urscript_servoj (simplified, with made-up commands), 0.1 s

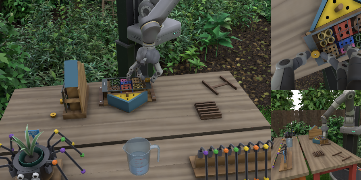R joints -20 43 -74 137 43 55 42, 301 -256 104, -5 -2 -100, -89 -46 5, 30, tips 0 -29 176, 30 95 176, 0 25 178, -30 99 175. Torso joints 764. Base. Camera 1219 -1091 863, -64 53 -56, 65 76 -4
servoj([-0.3563, 0.7473, -1.3000, 2.3956, 0.7497, 0.9562, 0.7243])
rq_move(204)
set_thumb([0.000, -0.029, 0.176])
set_index([0.030, 0.095, 0.176])
set_middle([0.000, 0.025, 0.178])
set_ring([-0.030, 0.099, 0.175])
set_torso([0.764])
set_base([0.000, 0.000, 0.0000])

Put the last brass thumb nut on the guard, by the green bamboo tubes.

servoj([-0.3825, 0.7296, -1.3423, 2.3933, 0.7038, 0.9779, 0.7388])
rq_move(165)
set_thumb([0.000, -0.040, 0.176])
set_index([0.030, 0.113, 0.166])
set_middle([0.000, 0.038, 0.178])
set_ring([-0.030, 0.116, 0.164])
set_base([0.000, 0.000, -0.0002])
